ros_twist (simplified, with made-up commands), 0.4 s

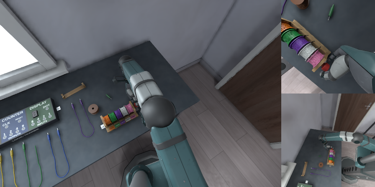R 23 508 51, 12 -91 -40, -12 38 -92, 22, tips 16 21 124, 15 73 125, 6 43 73. Base. Head 72 63. Camera -40 234 735, 14 43 -89, 95 -32 0

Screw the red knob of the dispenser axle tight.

twist: {linear: {x: 0.000, y: -0.005, z: 0.005}, angular: {x: 1.44, y: 0.09, z: 0.04}}
gripper: {position: 0.022}
thumb: {thumb_x: 0.000, thumb_y: 0.000, thumb_z: 0.000}
index: {index_x: 0.000, index_y: 0.000, index_z: 0.000}
middle: {middle_x: 0.000, middle_y: 0.001, middle_z: 0.002}
cmd_vel: {linear: {x: 0.000, y: 0.000}, angular: {z: 0.000}}
head: {pan: 0.00, tilt: 0.00}
